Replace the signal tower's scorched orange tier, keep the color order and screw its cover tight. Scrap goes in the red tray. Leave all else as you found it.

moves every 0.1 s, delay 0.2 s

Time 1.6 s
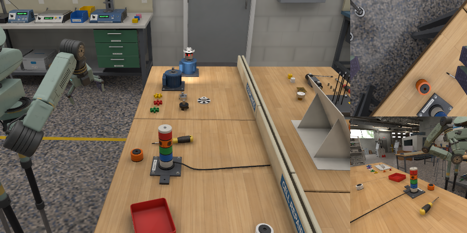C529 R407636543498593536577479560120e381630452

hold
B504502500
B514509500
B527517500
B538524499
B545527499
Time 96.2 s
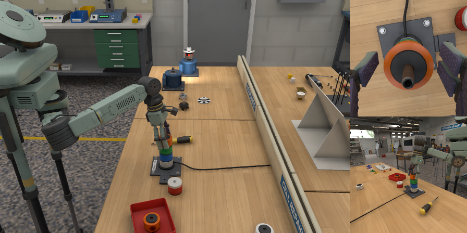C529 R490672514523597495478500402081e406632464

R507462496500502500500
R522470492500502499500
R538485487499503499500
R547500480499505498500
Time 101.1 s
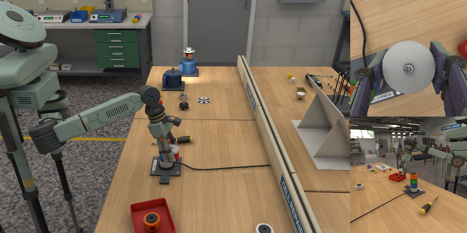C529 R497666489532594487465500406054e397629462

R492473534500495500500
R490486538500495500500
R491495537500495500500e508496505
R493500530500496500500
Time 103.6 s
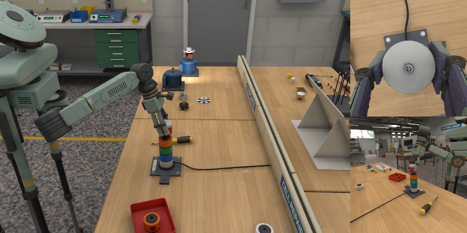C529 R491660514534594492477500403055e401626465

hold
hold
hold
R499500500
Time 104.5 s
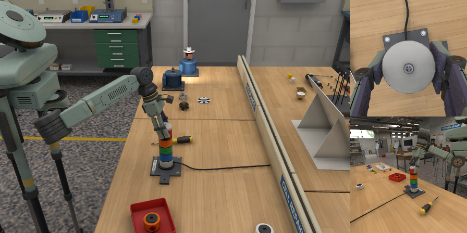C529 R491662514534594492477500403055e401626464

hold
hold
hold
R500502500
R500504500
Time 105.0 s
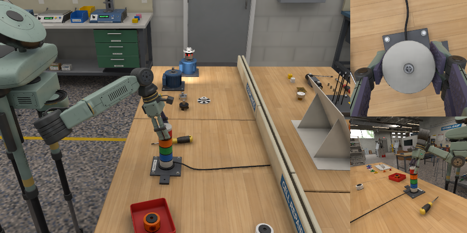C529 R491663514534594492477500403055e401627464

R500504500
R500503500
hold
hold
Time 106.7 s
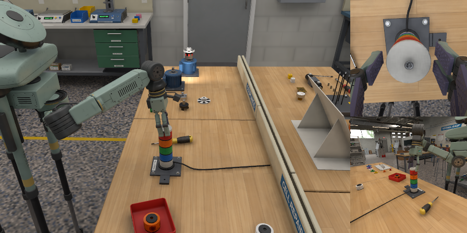C529 R490657514510599498494499400068e410624470

R500494500500464506460
R500499500500454501460
R500500500500450500460e502505499
R500500500500449500464e501501500
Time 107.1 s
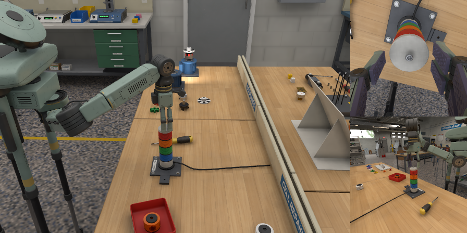C529 R490654514500600500541500409055e417626473

R500500500500449500500
R500500500500449500500e499499500
R500500500500449500500
R500500500500449499500e498497500
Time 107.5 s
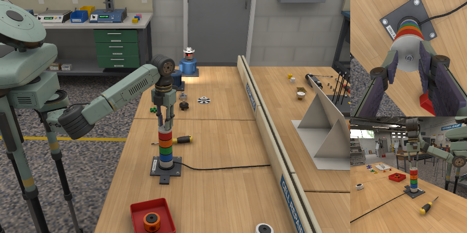C529 R490654514499600500593501463019e417627473

R501501500500450500500e498498500
R500500499500449500500
R500500500500449500500e499499500
R500500500500449500500
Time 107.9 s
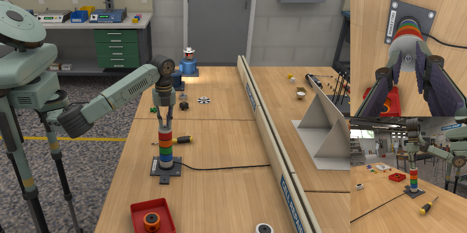C529 R490654514500600500593500537019e417627473

R499499500500450500500e499496501
R500500500500450500500e499496501
R500500500500450500500
R500500500500449500500
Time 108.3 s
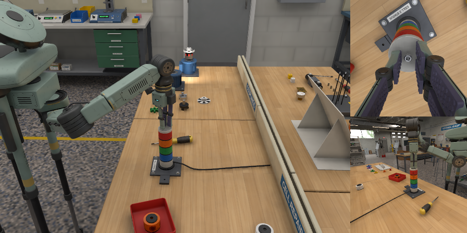C529 R490654514500600500541500591019e417626473

R501501500500449500500e500501500
R500500500500460500500
R499499500500482500500
R500500500500495500500
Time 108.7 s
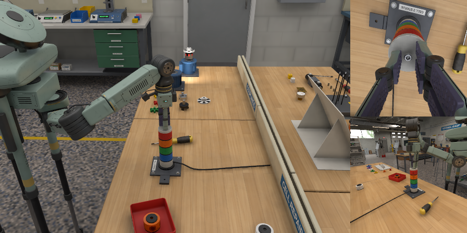C529 R490654514500600500472500596019e418628473

hold
R500500500
hold
R500501500
R500501500500500500481
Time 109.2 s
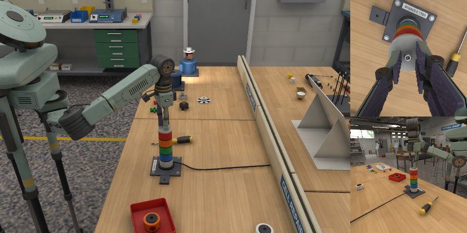C529 R490654514500600500468500595019e418628473

hold
hold
hold
hold
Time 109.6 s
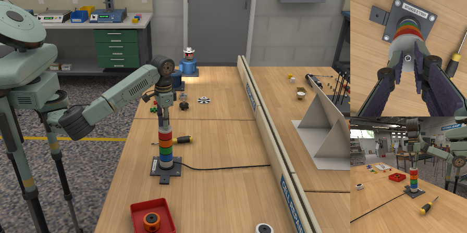C529 R490654514500600500468500595009e418628473

hold
hold
hold
R500500501500513500500
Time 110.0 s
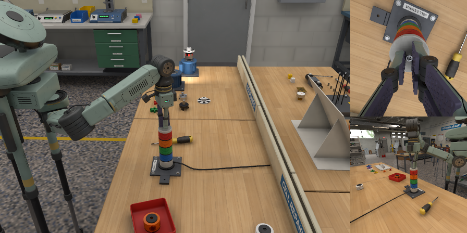C529 R490654514500600500468500595008e418628473

R500500501500534500500e494488502
R500500501501549500500
R500500501501554500500
R500500502500554500500
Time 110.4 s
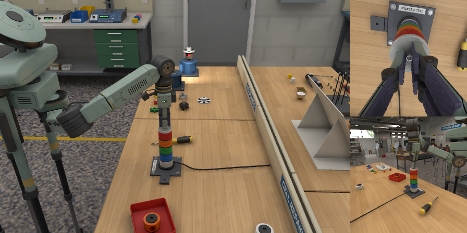C529 R490654514500600500512500599007e416624473

R500500502500555500500
R500500501500555500500
R500500501500554500500e497494502
R501500501500554500500e500500500
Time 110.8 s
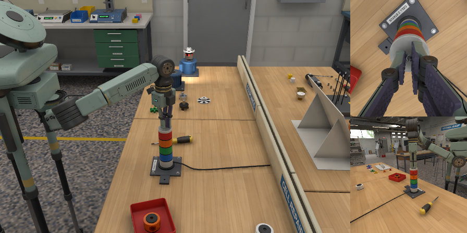C529 R490654514500600500581500558007e412618475

R501500501500554500500e501501500
R501500501500555499500e500500500
R501500501500554499500e500500500
R501500501500555500500e500499500
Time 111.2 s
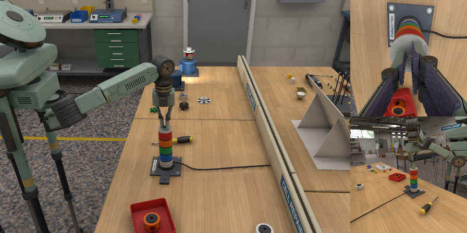C529 R490654514500600500598500481007e412618475

R501500500500554500500e500500500
R501500500500554499500e500500500
R501500500500555500500e500500500
R501500500500555500500e500499500
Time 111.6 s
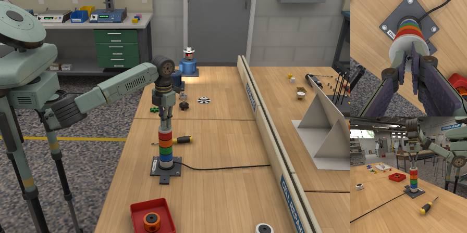C529 R490654514500600500552500415007e412618475

R500500500499554500500e500500500
R500500500499554500500e502504499
R500500500500555500500e500500500
R500500500500554500500e500501500
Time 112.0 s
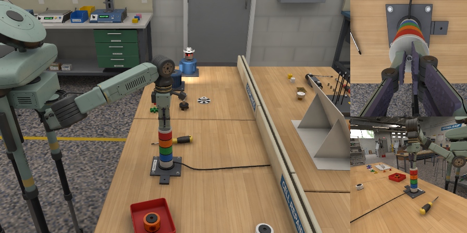C529 R490654514500600500473500404007e413618475

R500500500499555500500e499499500
R499500500500555500500e500501499
R499500500500554500500e499498500
R499500500500553500500e501501500
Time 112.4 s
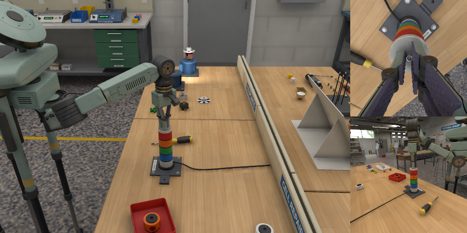C529 R490654514500600500410500455007e413618475

R499500500500555500500e500499501
R499500500500555501500
R499500501500554500500e494486505
R499500501500542500511e497493502
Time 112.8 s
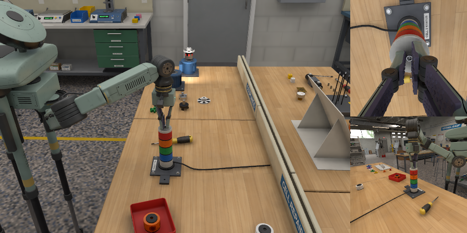C529 R490654514500600500406500535007e412616476

R499500501500520501500
hold
R500499500500500500500
hold
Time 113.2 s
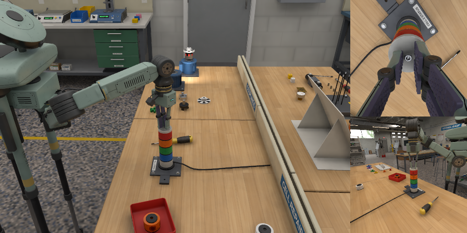C529 R490654514500600500426500568018e411614477

R500500500
hold
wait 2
R500500500500477500500
R500500500500454500500
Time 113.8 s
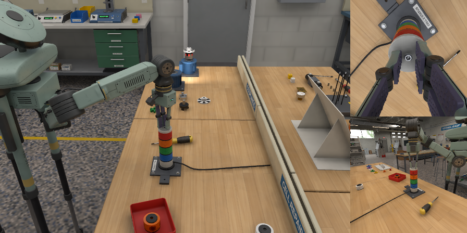C529 R490654514500600500426500567018e411614476

R500500500500447500500
R500500500500446500500
R500500500500445500500e510519496
R500500500500446500500
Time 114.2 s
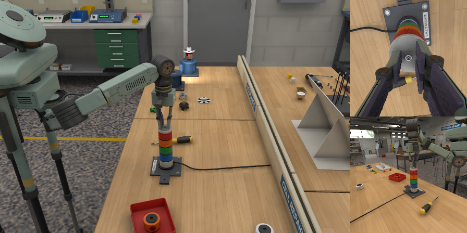C529 R490654514500600500400500499018e414621474

R500501500500446500500
R500500500500446500500e504506499
R500500500500445500500e501501500
R500500500500445500500e501501500
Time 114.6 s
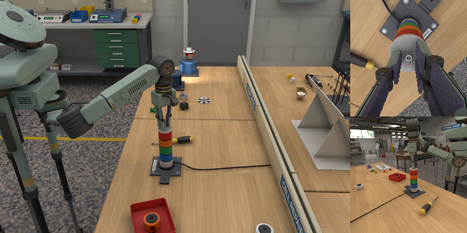C529 R490654514500600500433500426018e417627473

R500500500500445500500e500498501
R500500500500447500500
R500500500500447500500e499498500
R500500500500445500500
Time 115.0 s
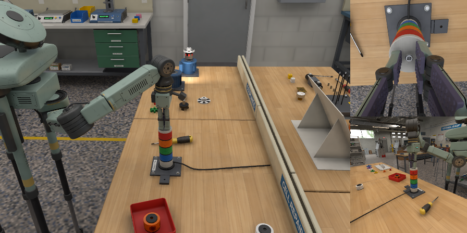C529 R490654514500600500508500400018e417627473

R500499500500444500500e498498500
R500500500500446500500e499497501
R500500499500446500500e500501500
R500500500500446500500e499500500
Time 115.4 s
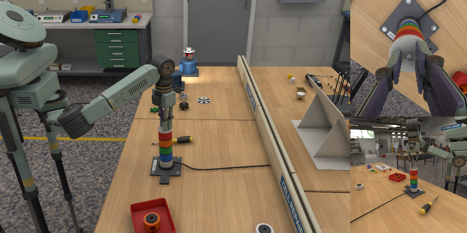C529 R490654514500600500579500439018e417626473

R500500500500446500500
R500499500500446500500e499498500
R500500500500445500500
R500500500500446500500e499498500
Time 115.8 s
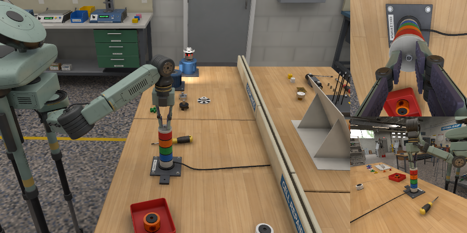C529 R490654514500600500599500517018e417627473

R500501500500446500500e499498500
R500500500500445500500e500500500
R500500500500446500500e499499500
R500500500500445500500
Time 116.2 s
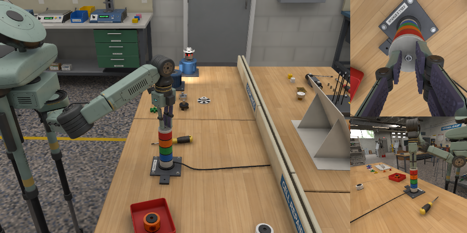C529 R490654514500600500556500583018e417627473

R500500500500445500500
R501500500500450500500
R500500500500467500500
hold
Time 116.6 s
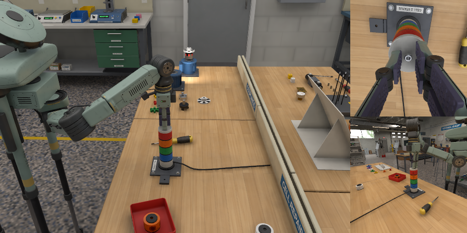C529 R490654514500600500478500598018e419630473

hold
R500500500500500500482
hold
hold
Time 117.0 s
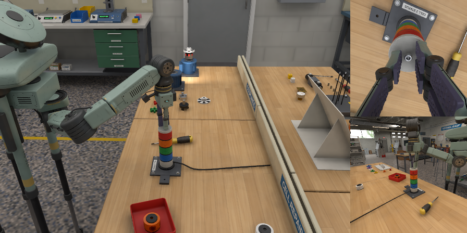C529 R490654514500600500469500595018e419631473

hold
hold
hold
hold
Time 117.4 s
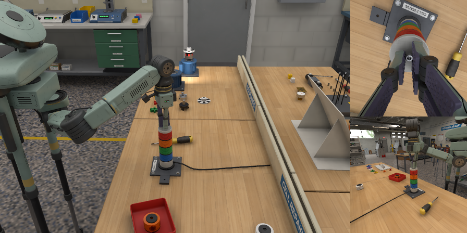C529 R490654514500600500469500595008e419631472

hold
R500500501500504501500
R499500501500523501500e496491501
R499500501500544500500
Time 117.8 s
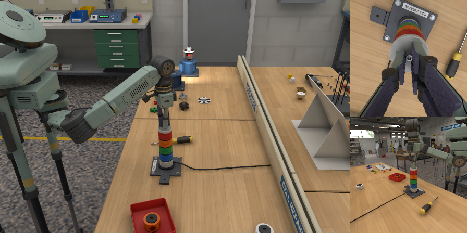C529 R490654514500600500471500596007e419631473

R500500501500553500500
R500500501500555500500
R500500501500556500500
R500500501500557500500
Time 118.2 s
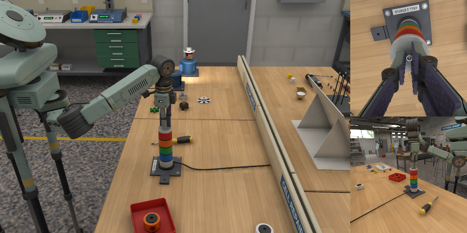C529 R490654514500600500541500591007e416625473

R500500501500554500500e491482505
R500500501500555500500
R501500501500556500500e497494502
R501500501500555500500e500500500
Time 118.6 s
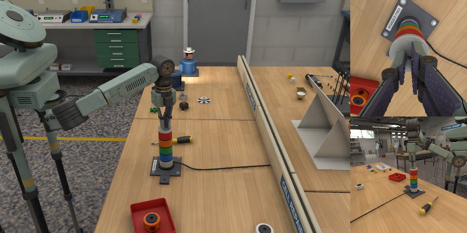C529 R490654514500600500596500529007e412618475

R501500500500554500500e501501500
R501500500500555500500e499499500
R501500500500555500500e500501500
R501500500499556500500e500499501
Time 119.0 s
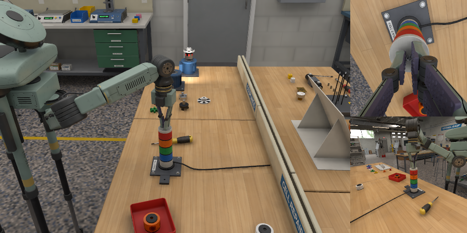C529 R490654514500600500586501449007e412618475

R501500500499555500500e501501500
R500500500500556500500e499499500
R500500499500556500500e499500500
R500500499499555500500e499499500
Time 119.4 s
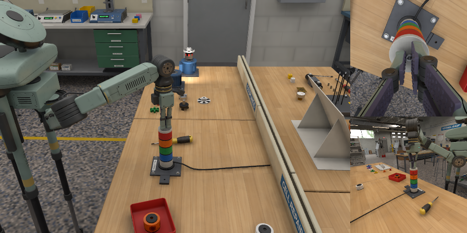C529 R490654514500600500519500402007e412618475

R500500499499556500500e500500500
R500500500500555500500e501503499
R499500500500556500500e500501499
R499500500500555500500e500500500
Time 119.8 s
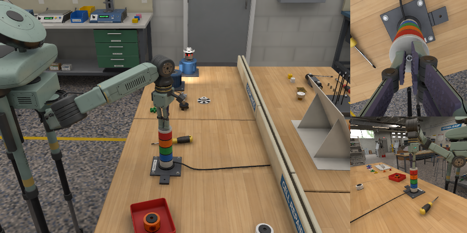C529 R490654514500600500440500420007e412618475

R499500500500556500500e500499500
R499500500500555501500e501500500
R499500500500555501500e500499501
R499500500500556500500
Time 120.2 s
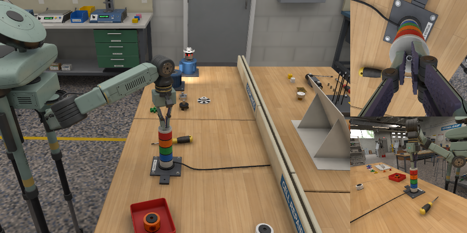C529 R490654514500600500401500490007e412618475

R499500500500555500500e494489504
R499500500500551500512e499497501
R499500501500531500500
R499500501500511500500
